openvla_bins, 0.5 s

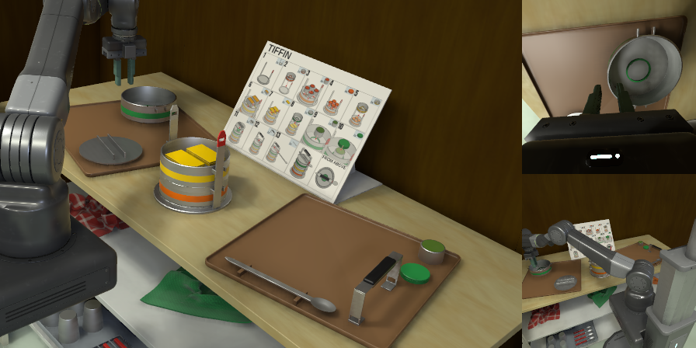R -381 -261 1914, -10 88 46, 85 -16 50, 25. Base. Camera 1552, 10 -88 -46

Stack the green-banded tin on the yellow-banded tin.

122 173 151 128 128 128 59 128 128 128
